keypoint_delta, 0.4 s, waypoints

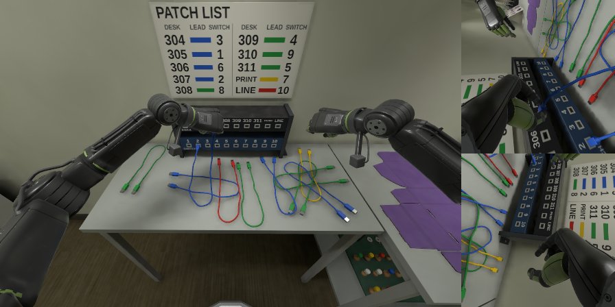R 302 340 485, 33 71 62, -88 0 47, 15, tips 15 25 125, 15 67 126, 6 43 74, -10 40 66, -22 39 60. L -61 358 520, 1 73 69, -100 0 0, 2, tips 15 -34 124, 16 -57 125, 7 -45 63, -10 -43 56, -22 -42 51. Base. Head 0 42. Camera 1350, 0 67 75, 100 0 0

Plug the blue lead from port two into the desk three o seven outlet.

R500500500504500498496500502t500500500i500501500m500500501r500500501l500500500 L501508518504500500495500500t502483494i503515494m500500500r500500500l501501501 B500500500
